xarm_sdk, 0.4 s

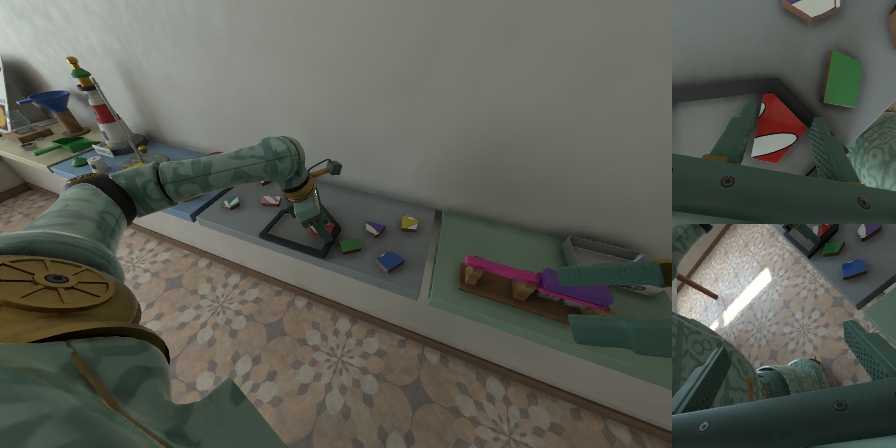R 434 -54 229, -19 80 -57, 92 -6 -39, 110. L 511 336 27, 28 -24 -93, -66 -75 0, 52. Camera 196 52 436, 57 46 -68, 62 -78 0
right.set_servo_cartesian([433.7, -53.7, 228.6, -145.1, -46.3, 59.7])
right.set_gripper_position(850)
left.set_servo_cartesian([510.5, 336.4, 26.5, -179.9, -21.9, -41.3])
left.set_gripper_position(404)

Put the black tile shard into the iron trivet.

right.set_servo_cartesian([433.8, -53.6, 228.6, -145.2, -46.3, 59.7])
left.set_servo_cartesian([511.9, 343.3, 41.3, -180.0, -21.8, -40.5])
